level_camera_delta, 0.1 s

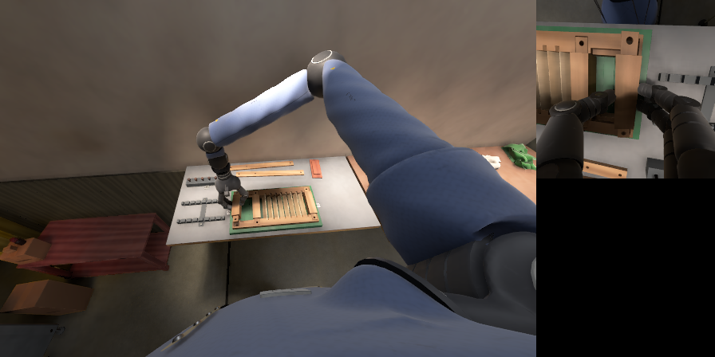R -159 756 460, 14 98 -17, -99 13 -11, 31, tips 0 -26 176, 15 27 177, -15 27 178. Base. Head -15 50. Camera 836, 0 78 63, 100 0 0

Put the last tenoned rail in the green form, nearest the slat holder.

R497501499500500500485t500521491i500483494m500481494 B500500500
